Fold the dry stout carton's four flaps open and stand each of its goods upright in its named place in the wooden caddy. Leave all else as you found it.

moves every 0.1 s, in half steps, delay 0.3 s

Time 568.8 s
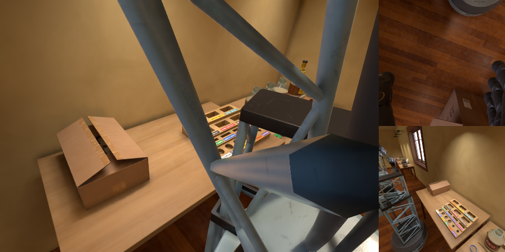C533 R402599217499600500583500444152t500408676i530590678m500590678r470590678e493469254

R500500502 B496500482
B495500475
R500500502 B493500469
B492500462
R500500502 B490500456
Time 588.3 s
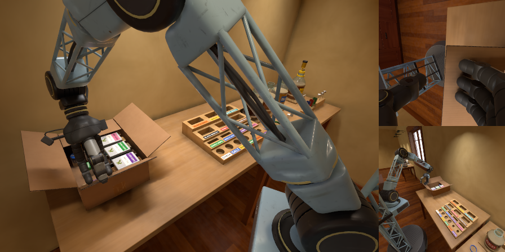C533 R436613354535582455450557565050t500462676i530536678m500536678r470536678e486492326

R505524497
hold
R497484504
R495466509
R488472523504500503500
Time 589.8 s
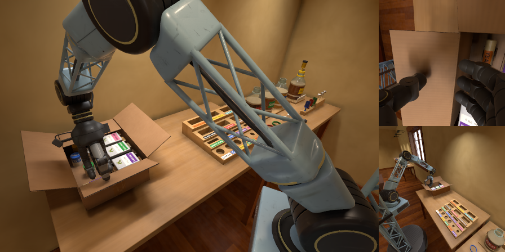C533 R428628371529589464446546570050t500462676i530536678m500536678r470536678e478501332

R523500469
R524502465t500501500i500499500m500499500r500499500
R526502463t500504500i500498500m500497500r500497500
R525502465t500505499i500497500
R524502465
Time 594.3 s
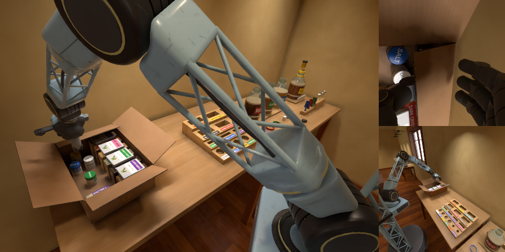C533 R381622415463582544447443562050t500462676i530535678m500536678r470536678e477500321

R467452542e493510521
R463462547e486520528
R456474548e481528533
R456486550e476536537
R463494543e479534533
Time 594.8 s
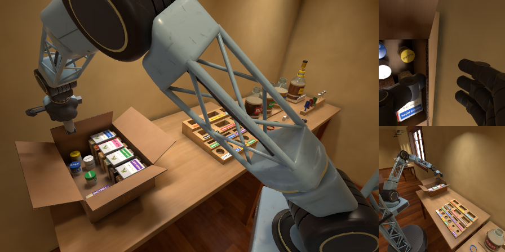C533 R375608423463582544447443562051t500462676i530535678m500536678r470536678e477500323

R477500533e486524526
R504498511500498502500e503498509
R536496491e522470491
R566488476e542446478
R586488469e555436474
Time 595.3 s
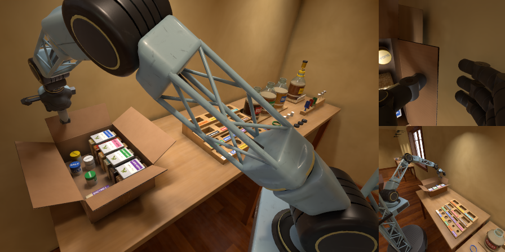C533 R366606434463582544446443562051t500462676i530535678m500536678r470536678e472508331

R593494463e559434471
R592498455e557438468
R590504453498502498500e555446472
R583512458495502495500e545458481
R553532474486500488500
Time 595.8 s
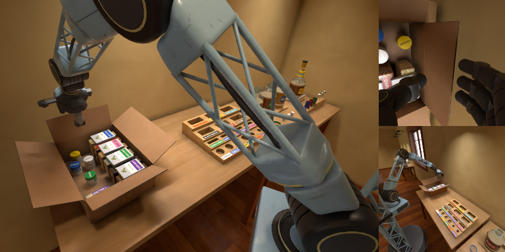C533 R388604425462582543447442562051t500462676i530535678m500536678r470536678e486491325

R520550491479500481500
R500550502481500481500
R495534503486500488500
R488510514493500495500
R473498534
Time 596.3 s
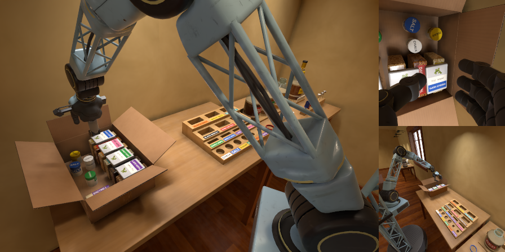C533 R399612419470589535442454567051t500462676i530535678m500536678r470536678e491488325

R458492548
R453490556
R451498557500500500500
R451512557
R454526552
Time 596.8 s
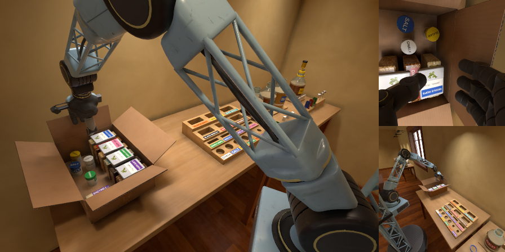C533 R393613427473591531440459569051t500462676i530535678m500536678r470536678e484495332

R460534549500500500500
R468536540494500497500
R475534531489500492500
R480532525484500487500
R483530518480500483500
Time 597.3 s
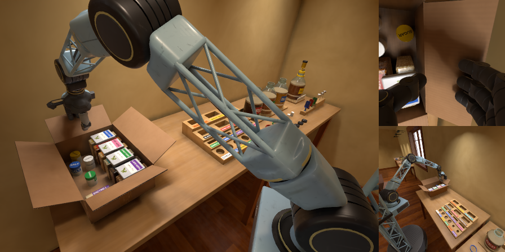C533 R381618440475592530440461570051t500462676i530535678m500536678r470536678e475509344

R487526516478500483500i500501500
R490516513480500485500
R495512507487500490500
R498506502t500501500
R502486498
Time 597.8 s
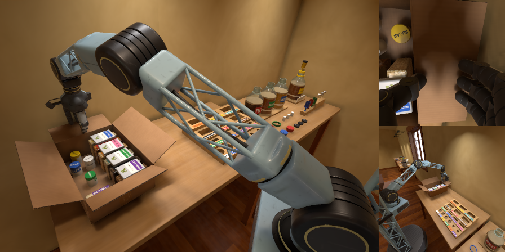C533 R377625445488598514436482575051t500462676i530535678m500536678r470536678e468528358

R505462493
R513434484
R520420475
R525440469498500502500
R528468464496500501500e519446467
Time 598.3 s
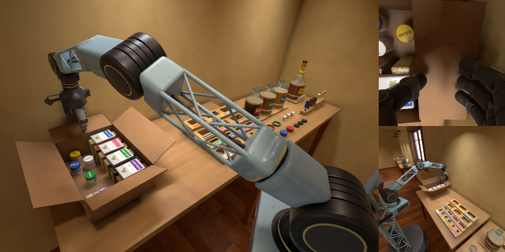C533 R377621445491599510435487575050t500462676i530536678m500536678r470536678e468533363

R536478449492500501500e524438461
R549468433488500502500e539422459
R561458418485498504500
R566460409483498504500
R567460405483500504500
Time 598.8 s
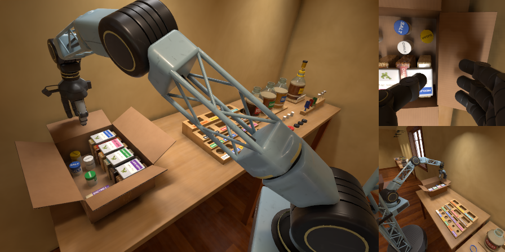C533 R387608432489599505436489576050t500463676i530536678m500536678r470536678e476511352

R567458407483500504500
R561462416486498502500
R551468431486498500500
R536478449488500500500
R525484467
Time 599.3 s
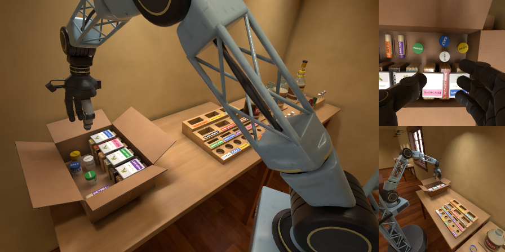C533 R404597408484598492435496576050t500463676i530536678m500536678r470536678e494489341

R513492484496500499500
hold
R500502500
hold
Rt500493500i500509500m500509500r500489500
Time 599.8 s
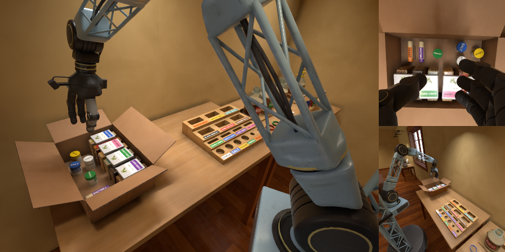C533 R410594400484598487435499576050t500463676i530536678m500536678r470536678e501483338

Rr500485497
Rr500483496
Rr500484495
Rr500484494
Rr500485493
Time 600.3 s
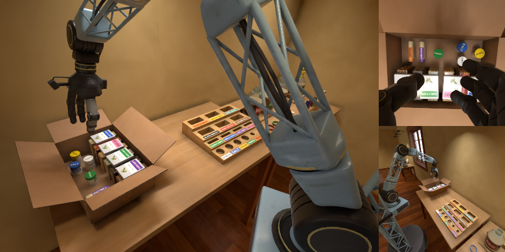C533 R410594400484598487435500576063t500457676i530544678m500544678r470522676e501483338

Rr500485493
Rr500486492
Rr500486491
Rr500487491
Rr500488490
